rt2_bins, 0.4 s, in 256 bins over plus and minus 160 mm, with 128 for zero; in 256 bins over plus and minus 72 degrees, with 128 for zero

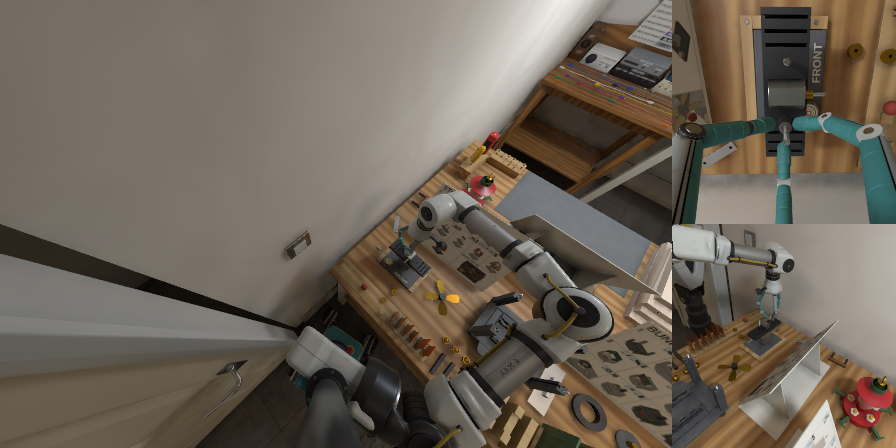R 533 -23 161, -2 2 -100, -71 70 3, 22, tips 0 -17 199, 15 9 199, -15 9 200. Base. Camera 85 29 1024, 39 26 -88, 54 -84 0

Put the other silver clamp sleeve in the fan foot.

0 128 128 133 128 128 128 223 128 128 128 128 128 128 128 128 128 128 128 128
